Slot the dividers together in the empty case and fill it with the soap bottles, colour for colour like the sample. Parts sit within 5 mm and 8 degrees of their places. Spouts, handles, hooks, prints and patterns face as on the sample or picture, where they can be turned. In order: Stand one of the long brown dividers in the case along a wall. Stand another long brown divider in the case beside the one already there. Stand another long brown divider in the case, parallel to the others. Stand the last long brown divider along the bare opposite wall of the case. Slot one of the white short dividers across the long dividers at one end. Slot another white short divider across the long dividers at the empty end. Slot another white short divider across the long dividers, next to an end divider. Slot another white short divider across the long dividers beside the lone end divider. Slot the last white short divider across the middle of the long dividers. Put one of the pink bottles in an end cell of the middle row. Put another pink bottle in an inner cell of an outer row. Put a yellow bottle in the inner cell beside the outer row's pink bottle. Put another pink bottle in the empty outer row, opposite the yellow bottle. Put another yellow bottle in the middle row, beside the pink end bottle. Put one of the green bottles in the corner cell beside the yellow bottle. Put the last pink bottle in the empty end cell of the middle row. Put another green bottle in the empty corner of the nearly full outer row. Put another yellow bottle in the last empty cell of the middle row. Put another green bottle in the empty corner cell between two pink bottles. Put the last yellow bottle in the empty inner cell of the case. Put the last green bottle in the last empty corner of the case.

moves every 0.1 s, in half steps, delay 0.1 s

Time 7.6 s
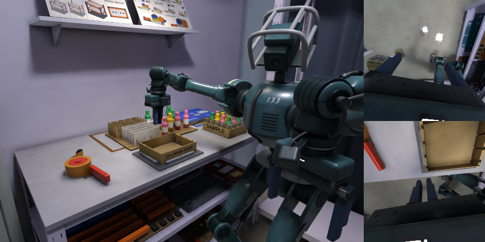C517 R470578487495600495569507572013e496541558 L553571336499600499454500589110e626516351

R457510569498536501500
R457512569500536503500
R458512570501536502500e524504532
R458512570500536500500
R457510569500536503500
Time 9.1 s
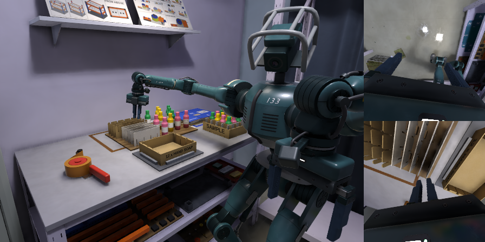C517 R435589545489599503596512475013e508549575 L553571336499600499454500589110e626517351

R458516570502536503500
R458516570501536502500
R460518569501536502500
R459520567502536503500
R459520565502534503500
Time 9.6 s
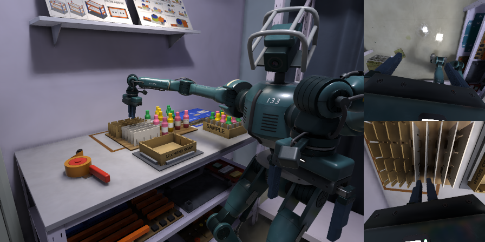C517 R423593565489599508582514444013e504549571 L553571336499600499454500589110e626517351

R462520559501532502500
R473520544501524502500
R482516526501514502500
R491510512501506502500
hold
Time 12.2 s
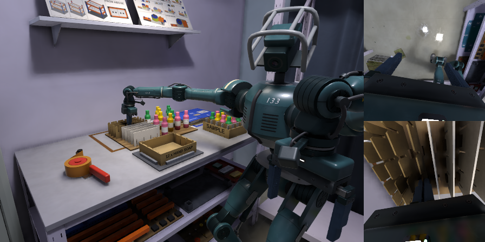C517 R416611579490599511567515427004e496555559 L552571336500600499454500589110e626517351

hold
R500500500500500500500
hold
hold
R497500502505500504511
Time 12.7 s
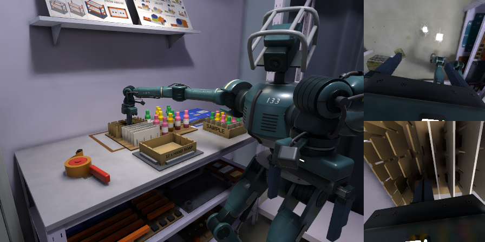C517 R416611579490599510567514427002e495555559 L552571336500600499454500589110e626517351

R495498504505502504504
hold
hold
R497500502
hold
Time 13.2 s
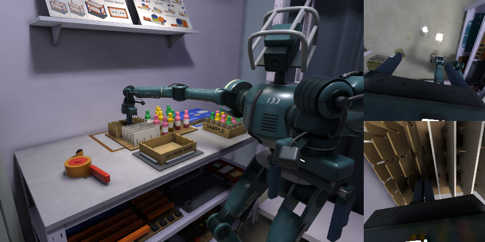C517 R416610579489599512566516427004e496555559 L553571336499600499454500589110e626517351

hold
hold
hold
hold
hold
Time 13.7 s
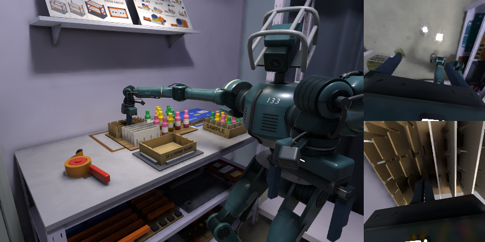C517 R416610579489599512567516427004e496555559 L553571336499600499454500589110e626517351

R499500498
R500500497501498502500
R505500494
R510500490500496500500
R515500483500496500500
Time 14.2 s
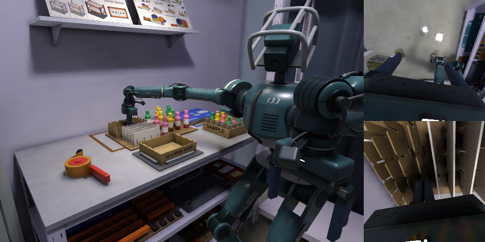C517 R416610579488599513567517428004e497555561 L552571336499600499454500589110e626517351

R517500479500494500500
R517500479500494500500
R513500485500496500500
R509500493
R505500496
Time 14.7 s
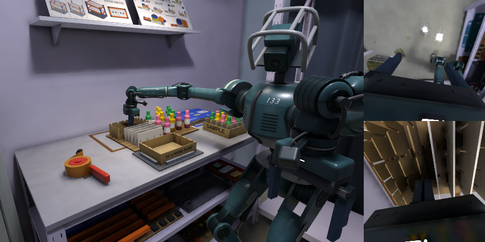C517 R420610574488599512570517431004e502554568 L553571336500600499454500589110e626517351

hold
R500500500
hold
hold
hold
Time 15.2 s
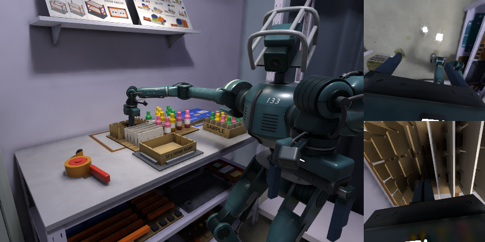C517 R420610574488599512570517431004e502554569 L553571336499600499454500589110e626517351

hold
R500482500
R500458500
R500428500
R502412499500500500500
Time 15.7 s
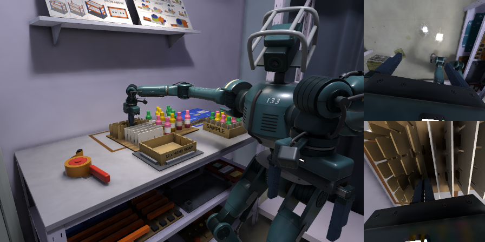C517 R420606574488599512571517431004e502553569 L552571336500600499454500589110e626517351

R511412489500500500495
R525420473499500498500
R545434453498500497500
R558452435498502497500
R569470426496502495500
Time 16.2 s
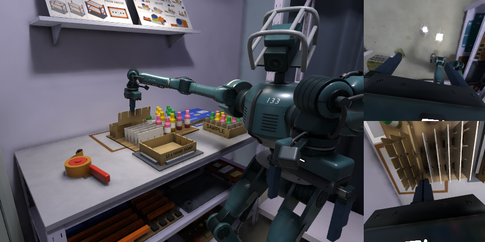C517 R426584568489599511571516431002e505548571 L553571336499600499454500589110e626517351

R573482421496502495500
R573490418496502495500
R573498418495502494500
R573502418495502494500
R573506418495502494500
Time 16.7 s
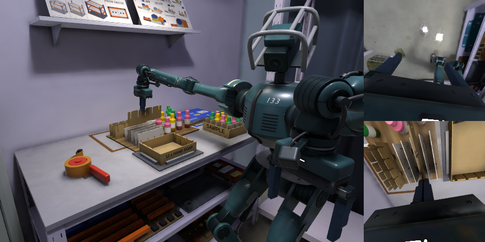C517 R445579546492599508570512429002e511549578 L553571336500600499454500589110e626517351

R575510417495502494500
R575512417496502495500e503494500
R573516418496502495500
R572518417494502495500
R572522417494502495500
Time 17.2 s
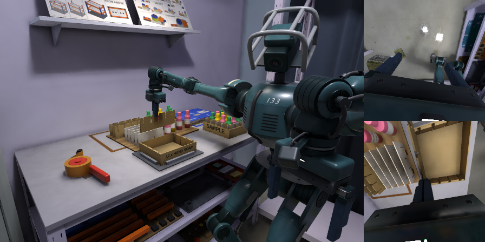C517 R466581524495600505569507428002e512549579 L553571336500600499454500589110e626517351

R570524418495502494500
R569528422
R560530431496502495500
R545528450
R527524469496500498500
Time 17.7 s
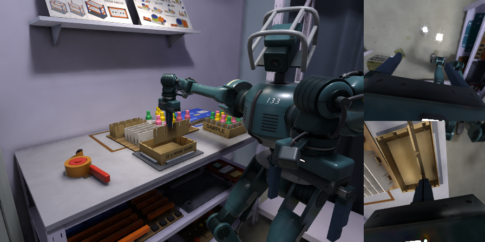C517 R485588503499600502567502426002e506548573 L553571336500600499454500589110e626517351

R512514486
hold
hold
R501504504497500502500
R502508506495500506500
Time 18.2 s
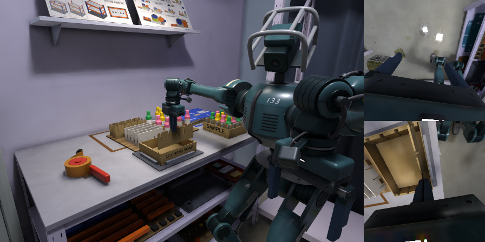C517 R488591499500600500567500426002e505549572 L553571336499600499454500589110e626517351

R502508506495500506500
R501508504498500504500
R500512503498500504500
R502514503497500502500
R505512504
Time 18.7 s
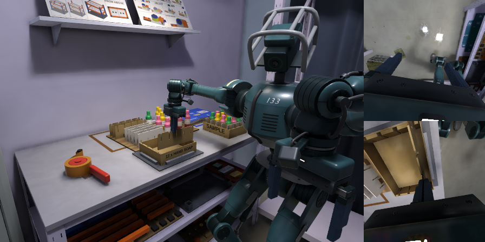C517 R489593500495600496567501426002e508550575 L553571336499600499454500589110e626517351

R505510504
R501512502502500499500
R497516500505500496500
R495520496505500494500
R495524494505500494500
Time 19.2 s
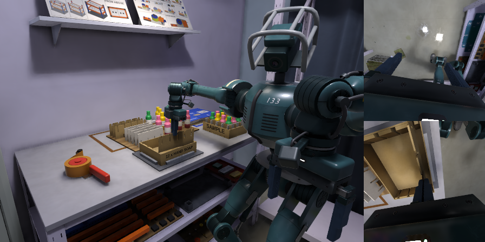C517 R489597501496600497567500426002e509551576 L553571336499600499454500589110e626517351

R498528497
R499530498
R498532501
R500532500e503500500
R500528500
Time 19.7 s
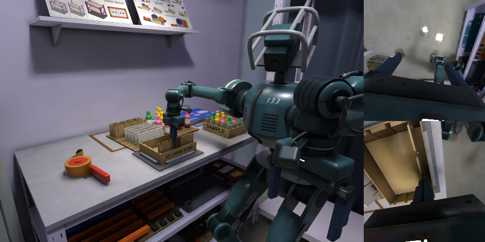C517 R489605500499600499567500426002e507553574 L553571336499600499454500589110e626517351

R500520500
R500514500
hold
R500504500502500499500
hold
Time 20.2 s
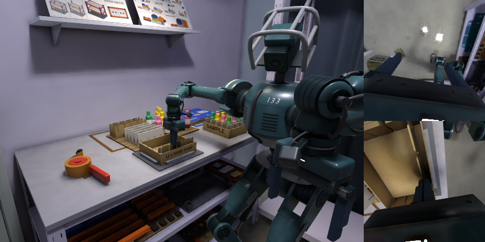C517 R489609500498600499567500426002e507553574 L553571336499600499454500589110e626516351

R500500500500500500500
hold
hold
hold
R500500500500500500511
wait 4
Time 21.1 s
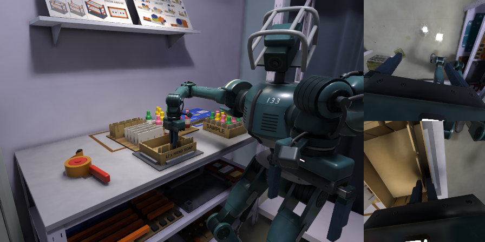C517 R489609500498600499567500426013e507553574 L553571336499600499454500589110e626516351

hold
hold
hold
hold
hold
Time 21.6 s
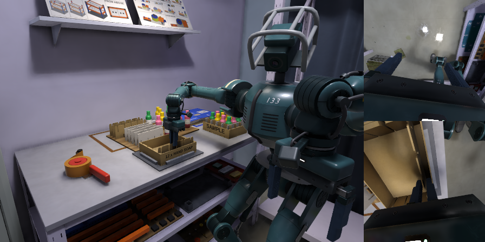C517 R489609500498600499567500426013e507553574 L553571336499600499454500589110e626516351

hold
R500486500502500499500
R497468502
R485456514
R473450531501500502500
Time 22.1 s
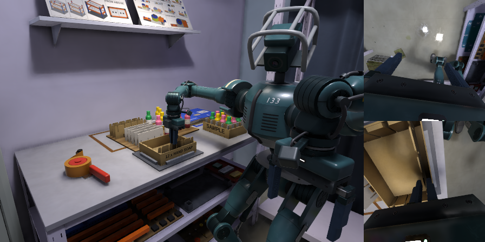C517 R488606500499600499567500426013e507552574 L552571336499600499454500589110e626516351

R455456550504500502500
R440466566504498502500
R433476574504498502500
R432482575505498504500
R430488577505498504500
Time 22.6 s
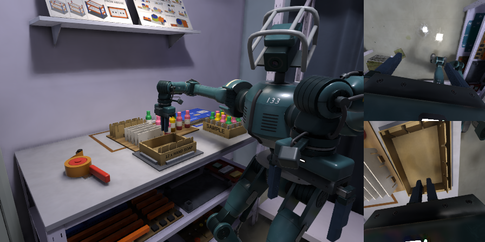C517 R475595515497600502568503427013e513551579 L553571336499600499454500589110e626516351

R432492575504498505500
R430494577504500505500
R429496575504498505500
R429498575505498504500
R429500575506498505500
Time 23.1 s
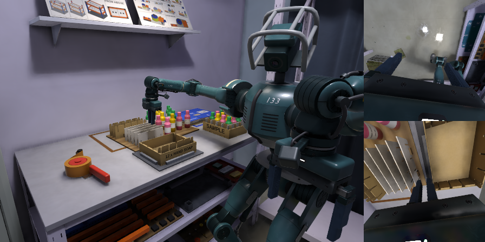C517 R455593536494600505569508428013e515552581 L553571336499600499454500589110e626516351

R429502575505498506500
R429504575504498505500e485492487
R427506576504498505500e479490479
R428508573505498506500e470492475
R428508573506498505500
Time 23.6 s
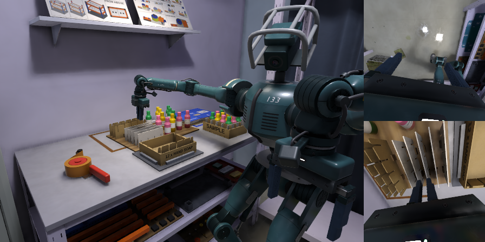C517 R436593557490599509570514430013e511551578 L553571336499600499454500589110e626516351

R429510572505498506500
R435516566
R441518558504500505500
R455518543504498505500
R470518526
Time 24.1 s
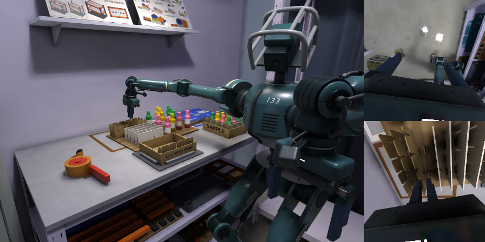C517 R418597577487598513570518431013e500550566 L552571336499600499454500589110e626516351

R484512512502500503500
hold
R498500501
hold
hold
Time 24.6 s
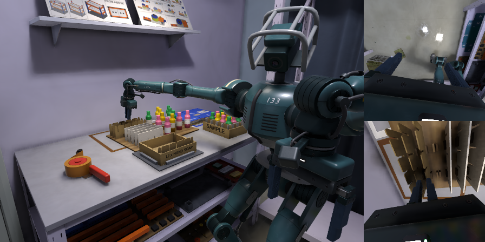C517 R414599580485598514570521432013e497550560 L553571336499600499454500589110e626516351

R499510498
R499524498503500500500
R497532500
R498536501501500502500
R500534500
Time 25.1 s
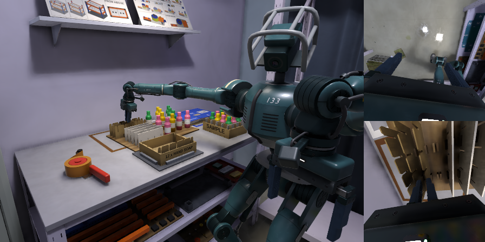C517 R414605580485598516570522432013e497552560 L553571336499600499454500589110e626516351

R500528500
R499516498
hold
hold
R500500500500500500494
hold
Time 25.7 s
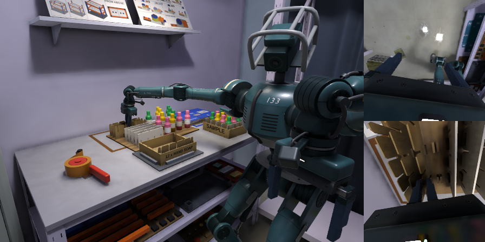C517 R414610580484597515570522432013e497555561 L553571336499600499454500589110e626516351

hold
R500500500500500500497
hold
hold
R498502501501500502504
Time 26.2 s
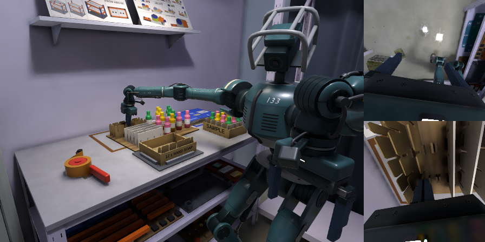C517 R414609580485598515570521432003e497555561 L553571336499600499454500589110e626516351

hold
hold
R500502503501500502497
hold
R500500500500500500509
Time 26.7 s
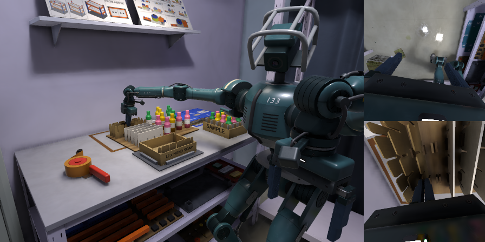C517 R414610580484598515570522432004e497555561 L553571336499600499454500589110e626516351

R498500501
hold
R498500501503500500494
hold
R500500500501500502500
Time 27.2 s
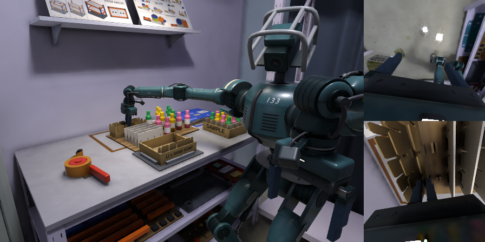C517 R414610580485598515570522432007e497555561 L553571336499600499454500589110e626516351

R500500500501500502497
hold
hold
R498500501501500502503
hold
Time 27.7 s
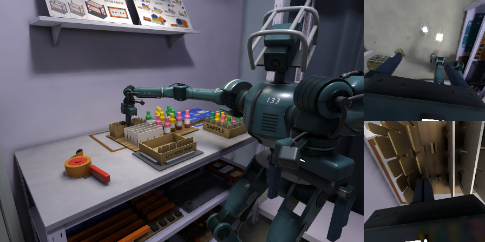C517 R414610580485598515570522432003e497555561 L552571336499600499454500589110e626516351

hold
hold
hold
R500500500500500500500
hold
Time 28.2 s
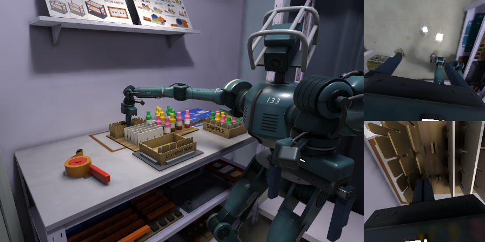C517 R414610580484598516570522432004e497555561 L553571336499600499454500589110e626516351

hold
R500484500
R500462500
R500436500
R503422498
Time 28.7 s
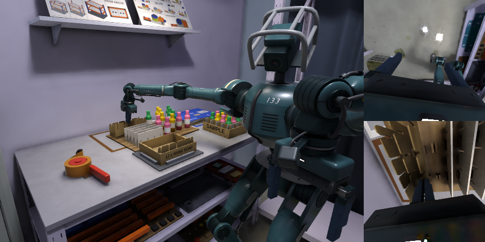C517 R414604580485598515570522432004e497553561 L553571336499600499454500589110e626516351

R515420483499500498495
R532426466
R549442449498502497500
R562458437496502495500
R568474427495502494500
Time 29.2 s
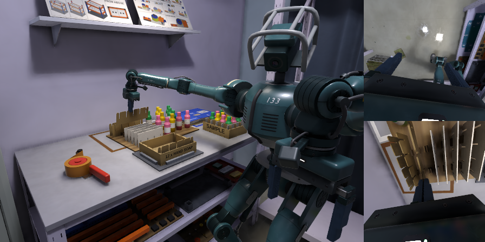C517 R422585571486598514570520431002e502547568 L553571336499600499454500589110e626516351

R570484423495502494500
R570490423495502494500
R573496424495502494500
R571502422492502493500
R571506422492502493500
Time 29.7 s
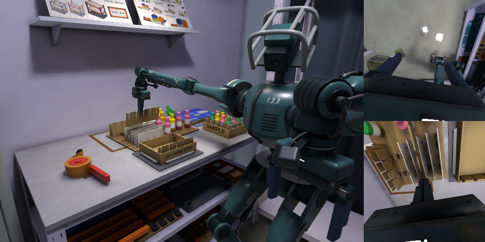C517 R442581551490599510569514429002e511549577 L553571336500600499454500589110e626516351

R571508422495502494500
R571510422495502494500
R571514422494502492500
R570516423494502492500
R569520422494502495500e495496494
